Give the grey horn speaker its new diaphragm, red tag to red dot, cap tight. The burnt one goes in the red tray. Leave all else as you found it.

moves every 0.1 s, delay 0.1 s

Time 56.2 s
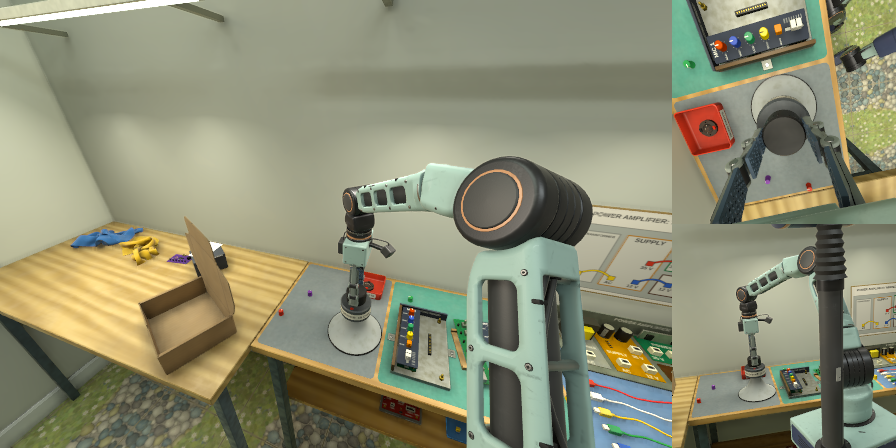C528 R514624386500600500461500408056e546525310

R498501500501554499500
R498501500501554499500e490497498
R498501500501555499500
R499501500501554499500
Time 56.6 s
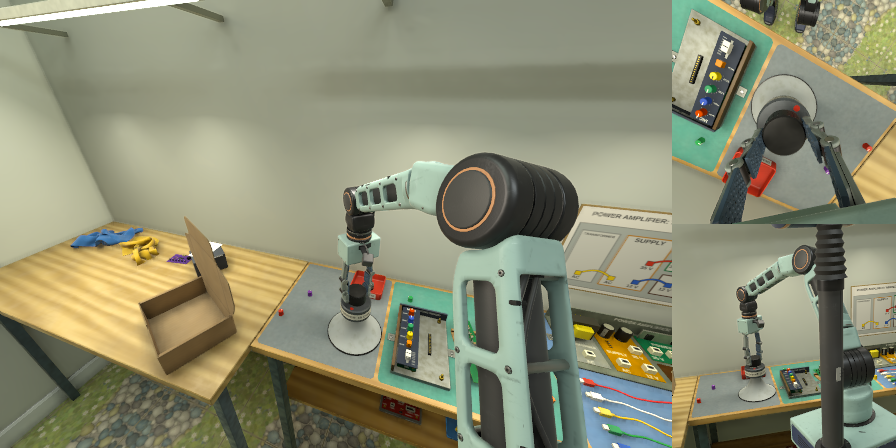C528 R514625386500600500406500467056e541524309

R498501500501554499500
R498501500500554499500
R498501500500555499500
R498501500500554499500
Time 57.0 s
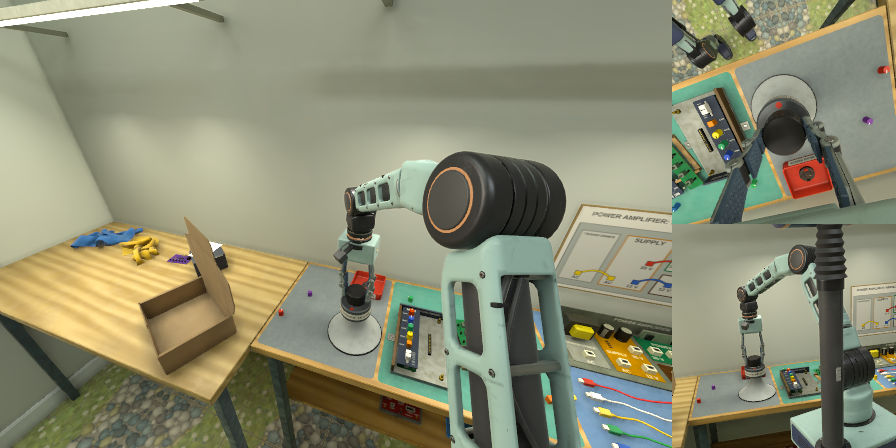C528 R514625386499600500412499547056e536523308

R498501500500554499500
R498501500500555499500
R498501500500555499500
R498501500499555499500
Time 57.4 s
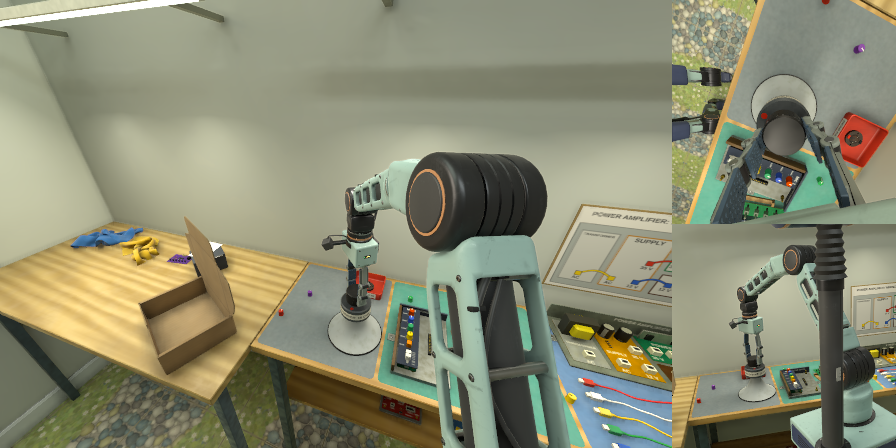C528 R514625386499600501474499597056e531522307

R498501500499555499500
R498501500500555499500
R498501500500550500512e492501500
R498501500500532500500
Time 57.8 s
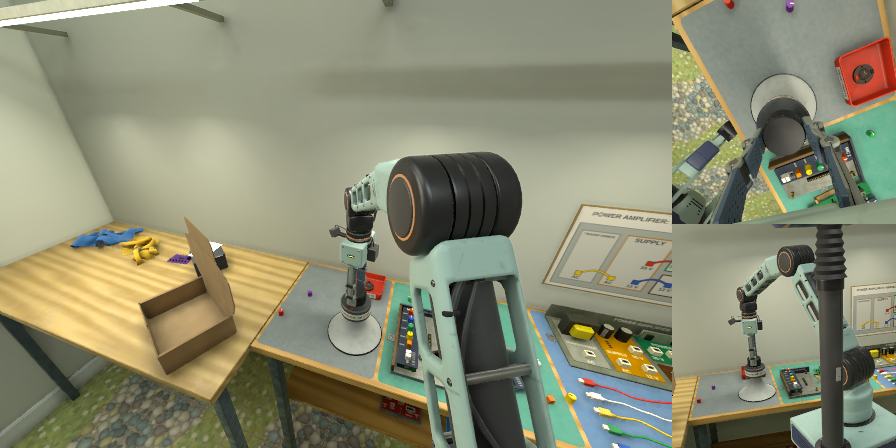C528 R514625386500600501554499584056e525522306

R500501499500508499500
R501500499500479500500
R501500500499456500500
R501500500499446500500
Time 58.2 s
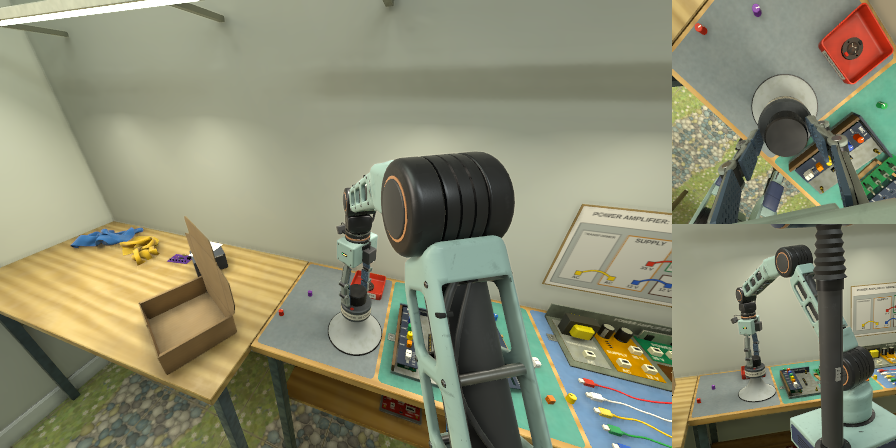C528 R514625386500600500566500575069e525522306

R500500500500445500500
R500500500500445501500
R500500500499445500500
R500500500499445500500
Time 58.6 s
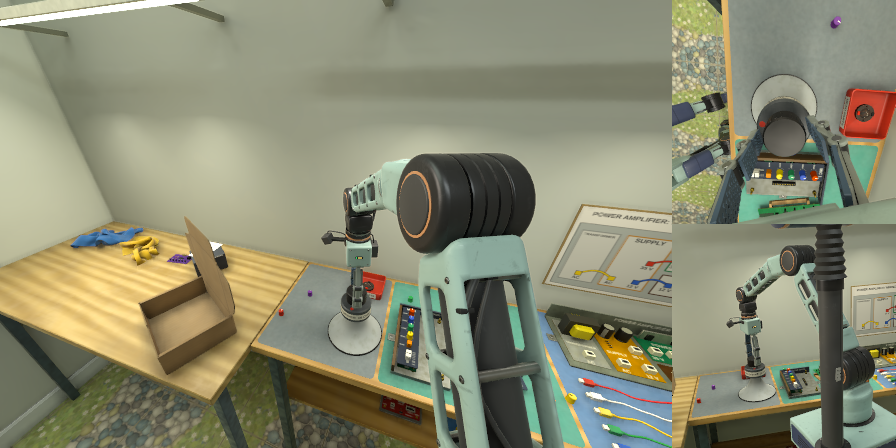C528 R514625386500600500489500599069e529522307

R500500500499445501500
R501500500500444501500e515502503
R501500501500445500500
R500500500500445500500
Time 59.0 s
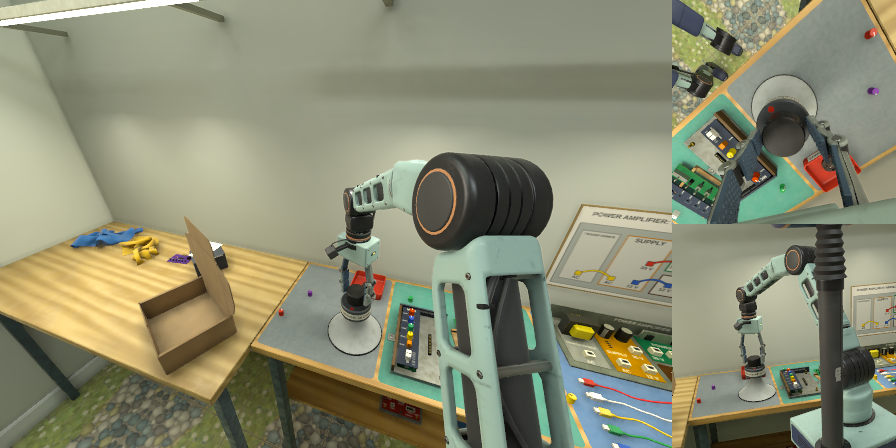C528 R514625386500600500419500559069e535523308

R499500500500445500500
R500500500499446500500
R501500500499444500500
R501500500500445501500
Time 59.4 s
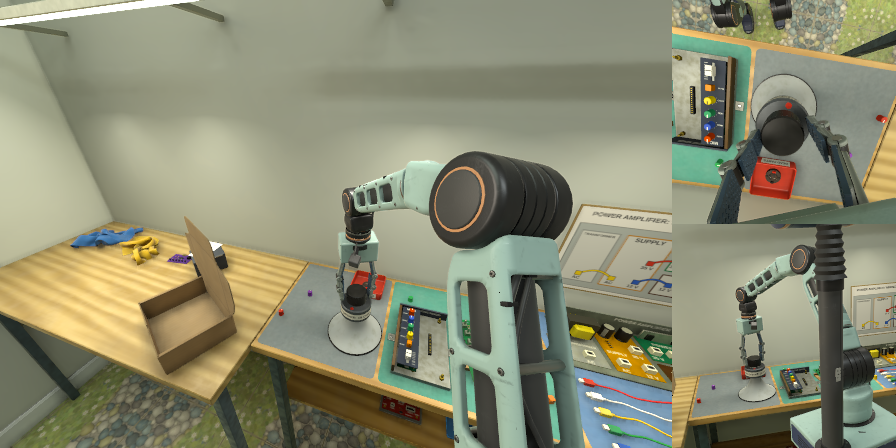C528 R514625386500600500402500479069e539523309

R500500500500445501500e516504504
R500500500499445500500
R500500500499444500500
R500500500500445500500
